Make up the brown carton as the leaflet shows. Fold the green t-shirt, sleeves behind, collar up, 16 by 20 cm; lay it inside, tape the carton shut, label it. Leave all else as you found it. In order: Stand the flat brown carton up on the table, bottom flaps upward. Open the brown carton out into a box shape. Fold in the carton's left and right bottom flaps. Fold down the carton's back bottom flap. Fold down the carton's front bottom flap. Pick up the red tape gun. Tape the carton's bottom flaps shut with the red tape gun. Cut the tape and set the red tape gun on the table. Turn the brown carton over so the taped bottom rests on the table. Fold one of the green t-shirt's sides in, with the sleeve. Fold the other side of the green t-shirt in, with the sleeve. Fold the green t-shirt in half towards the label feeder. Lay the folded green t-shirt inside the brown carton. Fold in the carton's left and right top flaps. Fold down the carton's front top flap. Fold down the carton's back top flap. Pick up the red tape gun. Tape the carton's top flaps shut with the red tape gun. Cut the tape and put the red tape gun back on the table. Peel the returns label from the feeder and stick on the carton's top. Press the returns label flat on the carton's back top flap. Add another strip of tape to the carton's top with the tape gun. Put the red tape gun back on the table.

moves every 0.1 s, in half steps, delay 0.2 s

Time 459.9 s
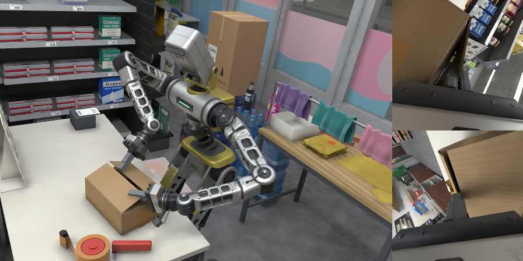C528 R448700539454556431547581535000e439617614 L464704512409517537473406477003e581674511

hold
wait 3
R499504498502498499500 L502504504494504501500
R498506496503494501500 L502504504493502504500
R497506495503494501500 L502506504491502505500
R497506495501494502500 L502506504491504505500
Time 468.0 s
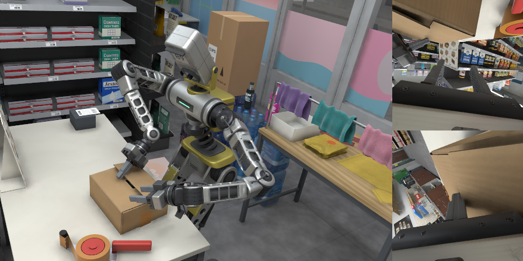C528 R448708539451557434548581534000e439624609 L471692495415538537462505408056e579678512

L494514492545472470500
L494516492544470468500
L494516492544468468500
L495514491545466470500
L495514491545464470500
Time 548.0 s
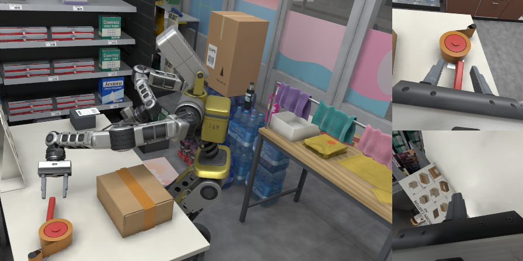C528 R426695613419558496558581488000e447651682 L399711503519562424403500476058e454655524

R472512515496494493500
R463514519496492493500
R456514523496490493500
R450516530496488493500
R446516539495486494500
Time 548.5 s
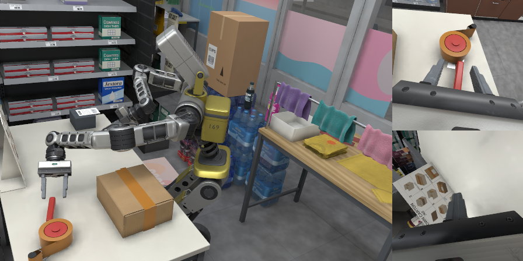C528 R418698616422562491563577489000e447653693 L399711503519562424403500476058e454655523

R441514548492484497500e520506582
R441512555490484498500e527504587
R443510563491482500500
R445508573490482503500
R448504583488482508500
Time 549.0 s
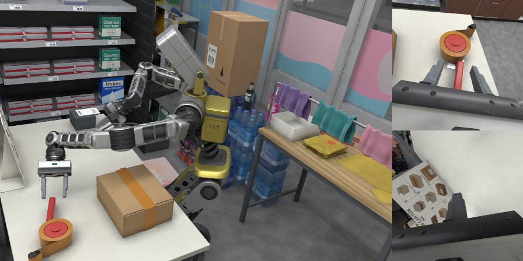C528 R403702629427564476567574493000e453655715 L399711503519562424403500476058e454655523

R453502592490482512500
R462500601492484515500
R472494607492484520500
R482490610493484522500
R492490612494486523500
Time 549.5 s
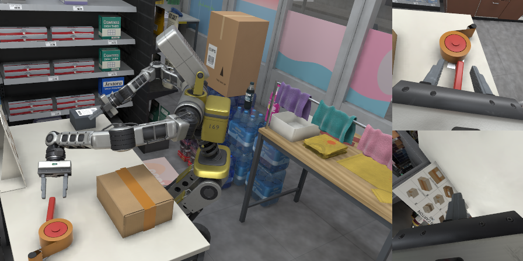C528 R390703654426553459560580497000e470660739 L399711503519562424403500476058e454655523

R503488611496488527500
R514486610499490528500
R521484606500492527500
R526482599502494526500
R533484591502496526500
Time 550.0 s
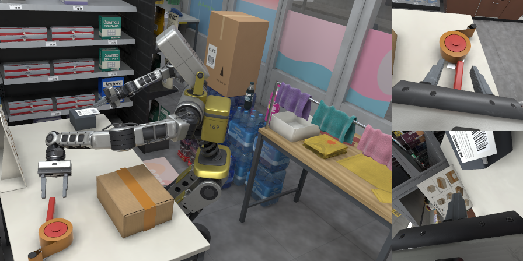C528 R390700685421533448539592500000e493662754 L399711503519562424403500476058e454655524

R537486580504496525500
R537488571504498521500
R533486560503498519500
R531490547504498516500
R525494535504500512500
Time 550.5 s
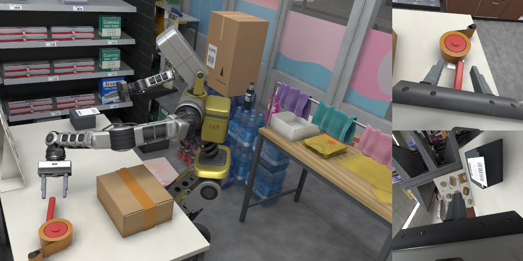C528 R399696708417516446517598504000e511663758 L399711503519562424403500476058e454655523

R516494523502500508500
R508496512
hold
hold
R499508498500500500510 L503490514507502501500
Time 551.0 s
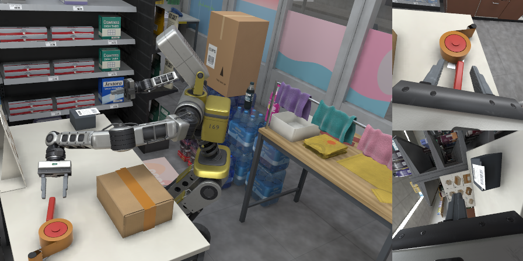C528 R404694715416511446509599506000e516664759 L399711503519562424403500476058e454655523

R497516499498500501500 L508478529514504502496
R497520499 L514470540520506503500
R497522499499502503504 L514466545522508504500
R496524497 L517464550526508502500
R495526496498500501505 L518464553528508501497
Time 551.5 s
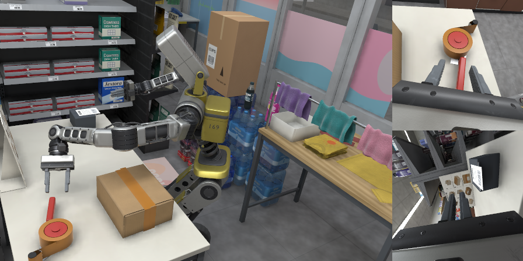C528 R403697715416510446508600505014e514665759 L401706510515571431402501480054e458651519

R494526496e481504498 L519462558529508503500
R494528496499500503504e479502498 L520462561531508504500
R493528495e480508497 L519464564533510503500
R491528496499500503503 L519466564533510503497
R493522495 L517474554527508504500
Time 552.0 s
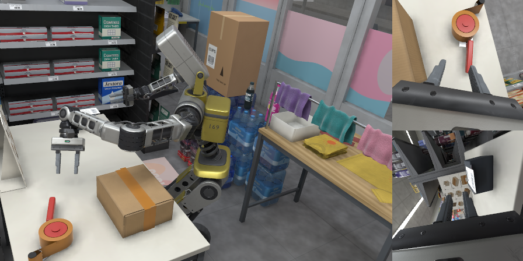C528 R402705714416507446506600504023e509667758 L406695526506587452401501489051e465648515

R494514496498500501500 L515482542520506503500
R495512496 L512488537519504502500
R494514496 L511488535518504500500
R494514496 L511488535517506502500
R495512496499500503503 L511490535517506502497
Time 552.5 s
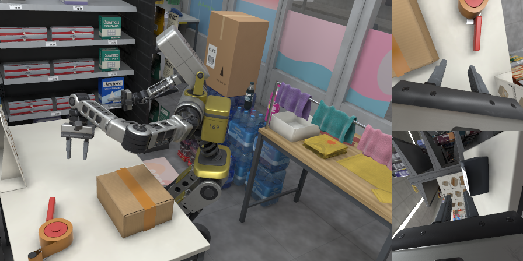C528 R400710713416505446505600503026e506669757 L410689539501596472400500495048e468648513

R495512496 L511492535519504502500e509494495
R494512496 L511492539519504502495
R491516496498500501500 L517492550524508503500
R488518495 L521492563531510504500
R487518493499500503500 L522494565533510503500
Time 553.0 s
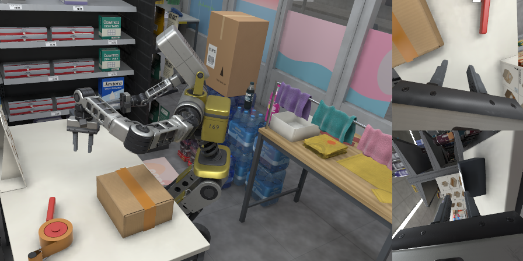C528 R398713712416504446503600502029e502672756 L413686550498599489400498501043e470647511

R488516490 L522498565531510504497
R487514493498502501500 L520500561530508505500
R489510492497502504500 L519500558529508503500
R490510494 L518502553528508501500
R490508494 L516502548524508503496
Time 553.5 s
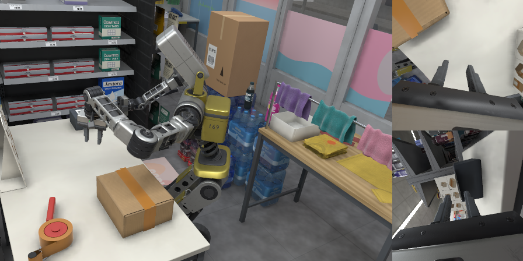C528 R395718710416502446501600501029e498675754 L419685567493598519401492508040e474650509

R491504496 L515502542521508502500
R493502495498500501500 L511502535517506502500
L506502520510502502500
hold
hold
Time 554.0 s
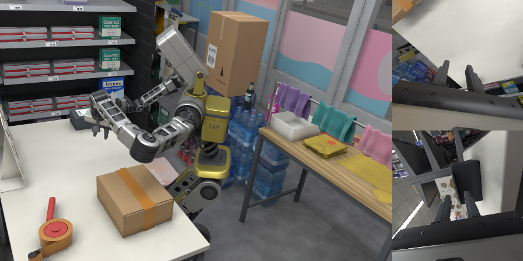C528 R393719708416500446500600499029e496677753 L422686579493592538402487513036e476653508

hold
R495498496 L500500500
R492496493500500500497
R489494492
R489494492
R491494491500502500500
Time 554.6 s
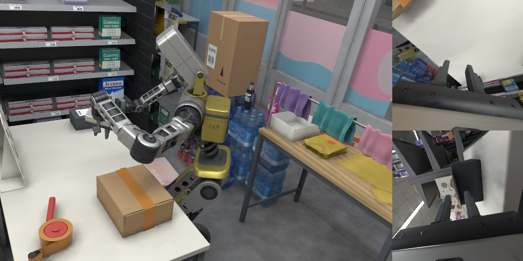C528 R392719707416500446500600499026e495677752 L422686579493592539402487512036e476653508

R491496491500502500497
R490498489
R486498491
R485500492
R485500492500500500495
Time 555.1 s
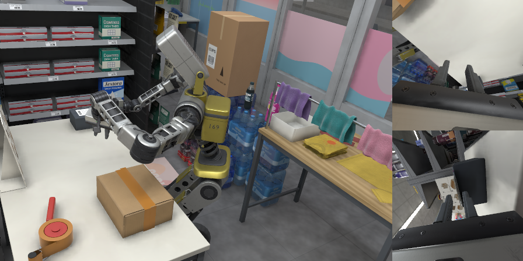C528 R389717704415500447500600499023e493678751 L422686579493592539402487512036e476653508

R486500491
R487500493
R493500495
hold
hold
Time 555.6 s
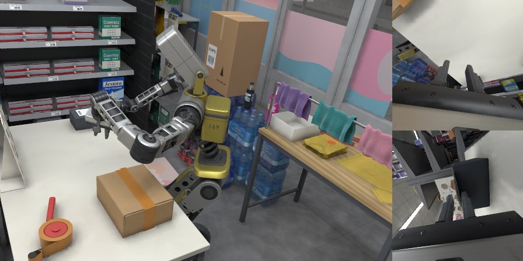C528 R385717702415500447500600499018e490679750 L422686579493592539402487512036e476653508

R501502502500500500494
hold
R500500500
R500500500500500500496
hold
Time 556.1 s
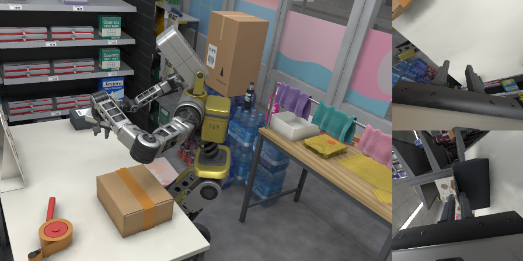C528 R385717702415500447500600499012e490679750 L422686579493592539402487512036e476653508

R500500500
hold
R500500500500500500494
hold
hold
hold
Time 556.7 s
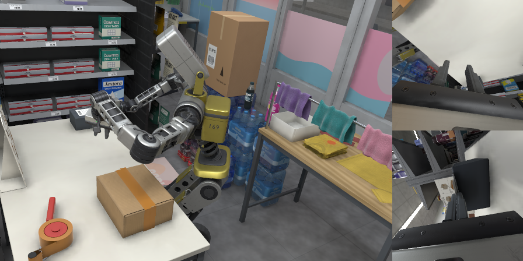C528 R385717702415500447500600499000e490679750 L422686579493592539402487512036e476653508

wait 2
R500498500501500497500
R500496500503500496500
R500494500504500494500
R500494500504500494500
R500494500504500494500
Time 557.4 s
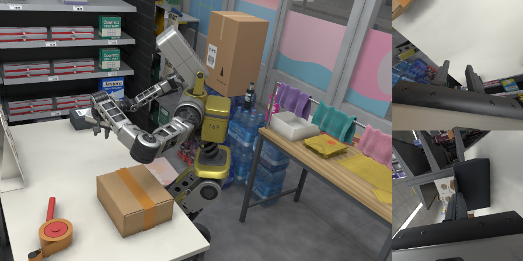C528 R385717702415502447502600501000e490678750 L422686579493592539402487512036e476653508

R500494500504500494500
R500492500505500493500
R500492500504500491500
R500492500504500491500
R500492500505500493500
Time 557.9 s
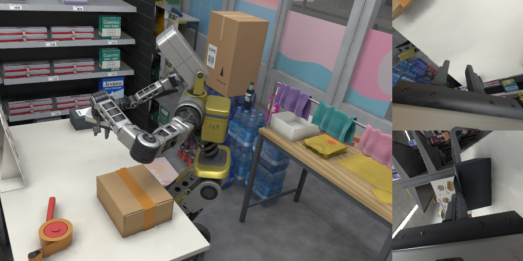C528 R385715702416510447508600505000e491674752 L422686579493592539402487512036e476653508

R500490500505500493500
R500492500504500491500
R499492498504500491500
hold
hold
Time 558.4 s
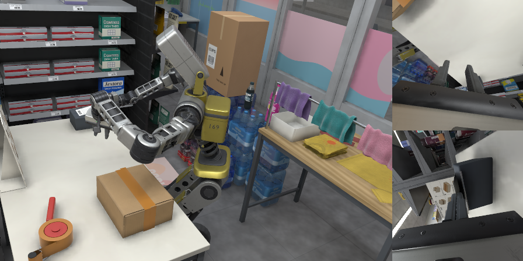C528 R385713702417519448516598510000e491670752 L423686579493592539402487512036e476653508

hold
hold
R500498500501500497500
R498496501503500496500
R497492499504500494500
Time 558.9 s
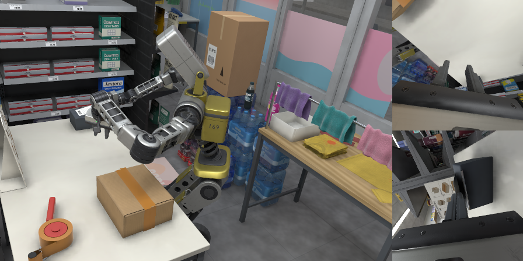C528 R384712702417521448518598511000e491669752 L422686579493592539402487512036e476653508

R499494498504500491500
R499490498504500494500
R500490500
R500490500501500502500
R501490502499500503500
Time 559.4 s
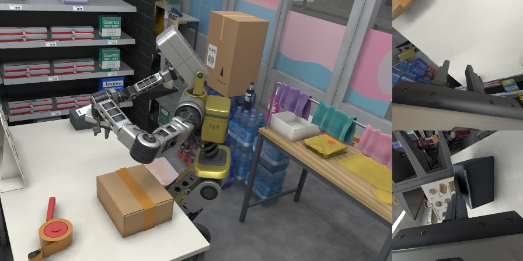C528 R384710702418527449523596514000e490664752 L422686579493592539402487512036e476653508

R503490501
R503488501497500504500
R500490500
hold
hold
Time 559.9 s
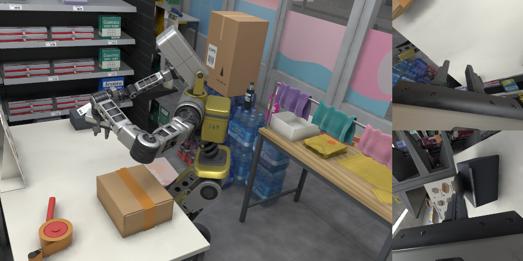C528 R384707702418524449521597512000e492664753 L423686579493592539402487512036e476653508

hold
R505484493497500504500
R511468487496500506500
R513464486496500509500
R511464486496500509500
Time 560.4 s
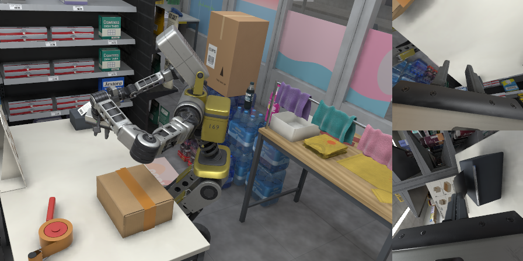C528 R386703701417521448518598511000e493665754 L422686579493592539402487512036e476653508

R511464486495500507500
R511466486495500507500
R507480492
hold
hold
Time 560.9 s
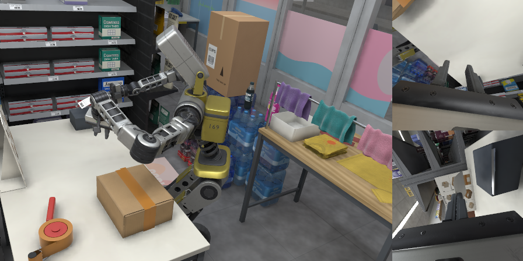C528 R388695697416514448512599507000e498668755 L423686579493592539402487512036e476653508

hold
B500500503
B500500510
B500500521
R499500498 L502500499 B500500533
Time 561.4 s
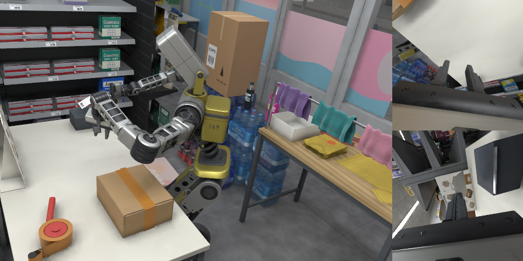C528 R387695696416514447512599507000e496668755 L423686578492592539401487511036e477653507

B500500543
R501500497 L501500497 B500500552
B500500560
R499500498 B500500566
B500500571
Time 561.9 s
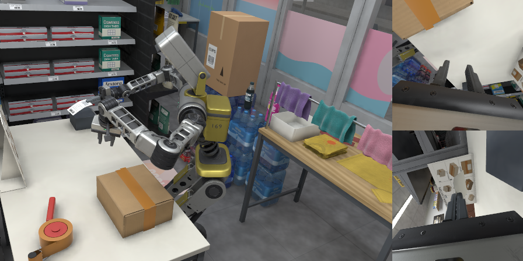C528 R378695670427514433510599509000e474668747 L434686560486592537401487494036e499653500

B500500575
L502500499 B500500577
B500500577
B500500575
B500500571
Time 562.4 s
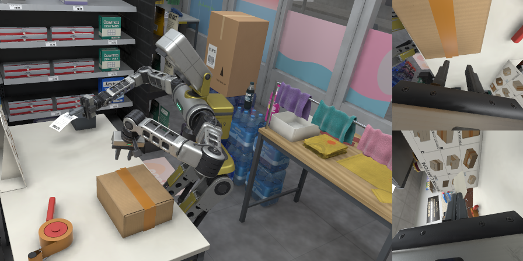C528 R372695625449514415507599512000e442668727 L457686536476592531407487466036e537653497

B500500566
B500500560
L498500501 B500500553
B500500543
B500500533
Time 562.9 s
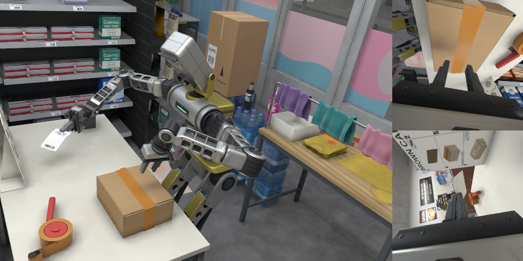C528 R377695588471514405504599513000e421668704 L481686522469592524418487444036e569653504

R499500503 B500500522
L498500501 B500500511
R499500503
L498500501
hold
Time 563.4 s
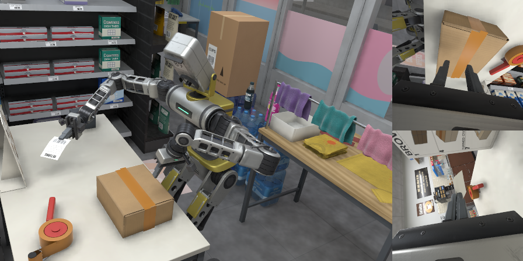C528 R380695577478514403503599513000e416668696 L489686519467592522423487438036e577653507

hold
R512496496500496500500
R524492494503492501500
R531490495503490501500
R535490493503490501500
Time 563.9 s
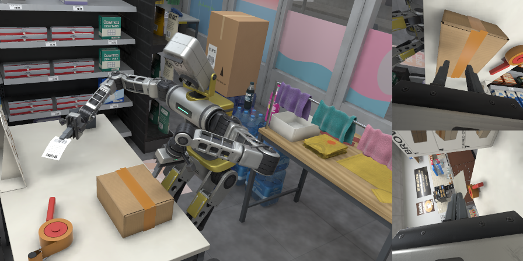C528 R383694577481514403503599514000e415666696 L489686519467592522422487438036e577653507

R538490492503488501500
R542488490503486501500
R546488490503486501500
R548488489504486500500
R552488487504484500500
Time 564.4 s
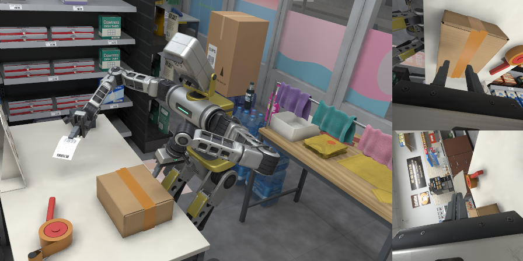C528 R394691575492517402500599517000e415660696 L489686519467592522422487438036e577653507

R555488485504484500500
R559490483504484500500
R561490482503484501500
R561492480503482501500
R565494478505482502500
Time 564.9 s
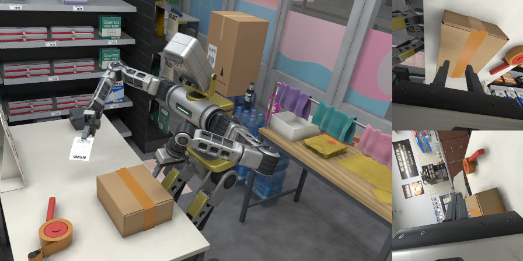C528 R409688571507520402497598520000e414653692 L489686519467592522422487438036e577653507

R566496475505482502500
R568498474504482500500
R570498471504482500500
R570498471503482501500
R569502469503482501500
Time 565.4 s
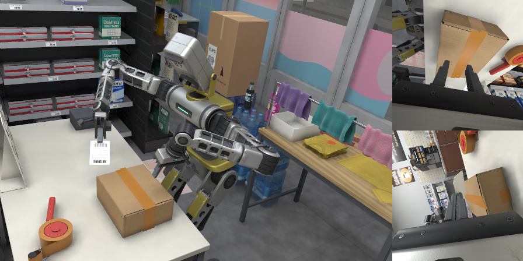C528 R428687564523525406492597524000e412648683 L489686519467592522422487438036e577653507

R571504468504482500500
R570506466504484500500
R570506466503484501500
R567508468503484501500
R564508467504486500500
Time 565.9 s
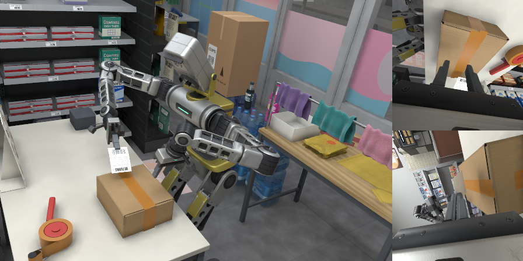C528 R448688555538528412488596525000e409648669 L489686519467592522422487438036e577653507

R560506469504486500500
R557508471503486501500
R553508473501488502500
R550506474503490501500
R542506476503490501500
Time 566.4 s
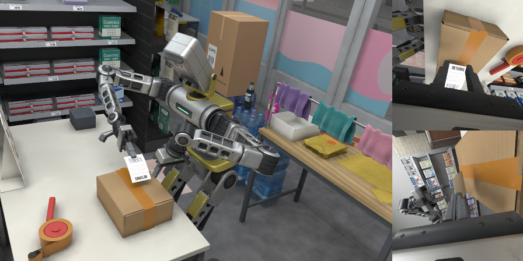C528 R464690547549531419483595526000e410648653 L489686519467592522422487438036e577653507

R537504481503492501500
R521504489
R505500497500498500500
hold
R500500500
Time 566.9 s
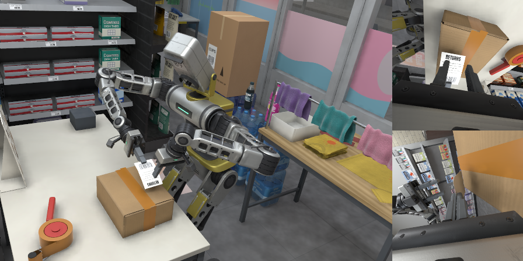C528 R472691543554533422481594527000e412647645 L489686519467592522422487438036e577653507

L500500500500500500497
R500506500 L498502501500500500497
R498510501 L497504504
R498510501 L497506504501500497500
R499510503 L497506504
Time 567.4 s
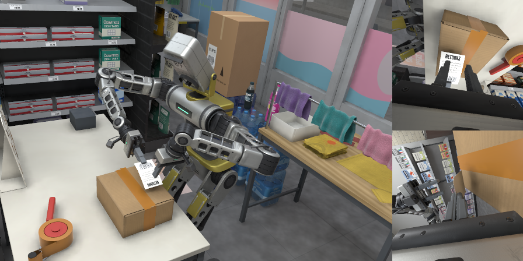C528 R472692543554533422481594527000e411648645 L489687520467592522422487438033e577653507

R499512503 L497506504499502498500
R500512500 L497506504499502498500
R499512498 L497506504
R500510500 L497508504501500497500
R500508500 L496508506
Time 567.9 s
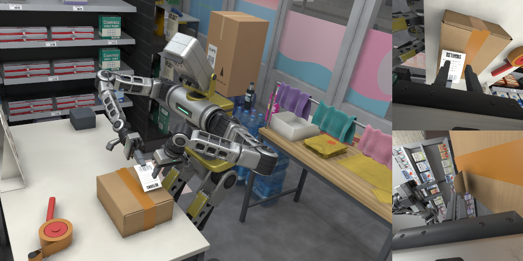C528 R472695543554533422481594527000e411651645 L488688520469593522422489439033e575652507

R500508500 L496508505501502497500
R499510503501500502500 L496510505
R497508504503500501500 L496510505501500497500
R497508504504500503500 L496508506501500497500
R497508504504500503500 L496508506501502497500
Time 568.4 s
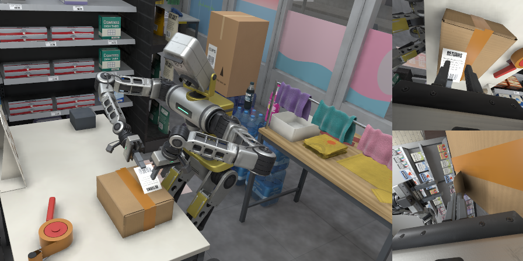C528 R472698543554534423481594528000e411652645 L487691522472593523421491440033e573652506

R497508504504500503500 L496508506
R499508503506500504500 L496508505499502498500
R499510503506500504500 L496510505
R497512504506500504500 L496510505501500497500
R497510504506500504500 L496508506500500496500
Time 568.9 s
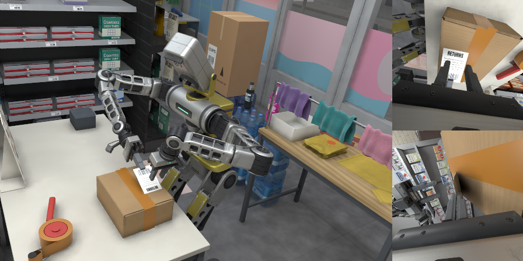C528 R471700544552539424478592532000e412648644 L486693523474594523420493441033e571652505

R497510504506500504500 L496508506500502496500
R499510503505500504500 L496510506501502497500
R498512501505500504500 L496510505
R498510501505500504500 L496508505501500497500
R498508501504500503500 L496508506
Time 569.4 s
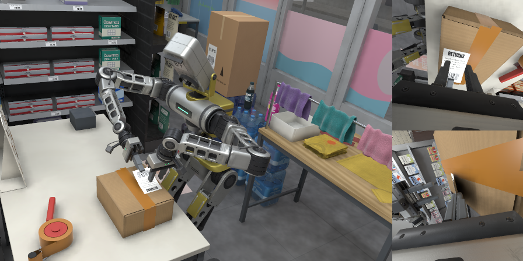C528 R471703545551545426474590537000e413644642 L484696525477594524419495441033e569653505

R499508503505500502500 L496508506501502497500
R501508502 L496508505
R500508500503500501500 L496508505501502497500
R500508500501500502500 L496510505
R500506500 L496510505499500498500
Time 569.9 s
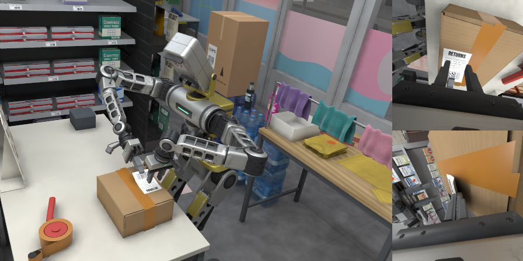C528 R470706545550548428473588540000e414642640 L483698526480595525418498443033e566653504

R500504500 L496508506498500496500
R500502500 L496508506501502497500
R500502500 L497506504
hold
hold
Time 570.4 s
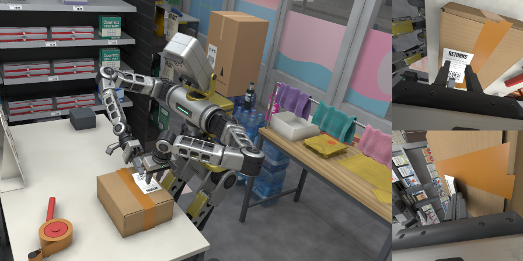C528 R470707545550548428472587540000e414643640 L482700528482595526418500443033e564653504

L496512506
L492526511499500498500
L490530512
L492526511
L497516508
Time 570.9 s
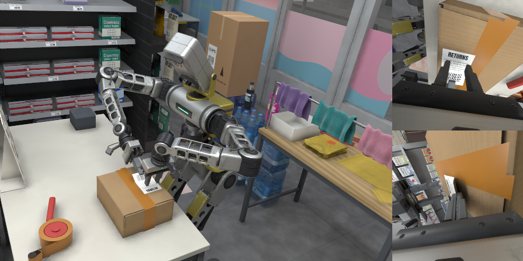C528 R470707545550548428472588540000e414643640 L481705530483595525418500443033e561654503

L499506503
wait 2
L500500500
L500504500
L500506500
L500506500
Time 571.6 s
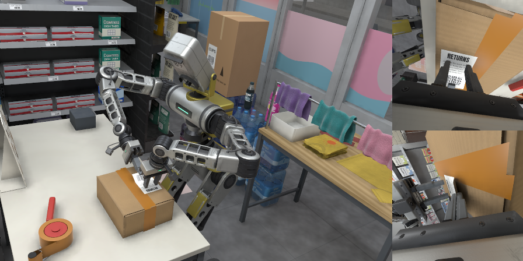C528 R470707545550548428472588540000e414643640 L480707531483595525418500443033e561655503

L500506500
L500506500
L500506500
L500506500
L500506500
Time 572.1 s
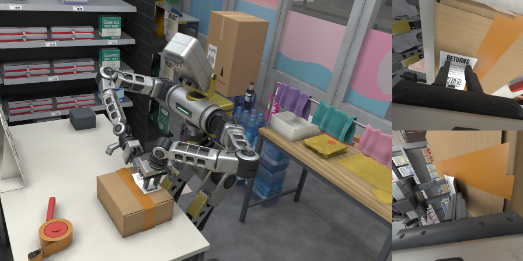C528 R470707545550548428472588540000e414644640 L480709531483595525418500443033e561655503

L500506500
L500506500
L500508500
L500510500
R500500500500500500500 L500500500
